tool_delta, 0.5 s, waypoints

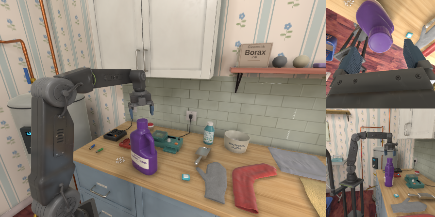R -106 229 643, 3 100 7, 95 -5 32, 90. Camera 552, 0 30 95, 100 0 0

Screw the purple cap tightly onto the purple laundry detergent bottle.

R505504455481521500500
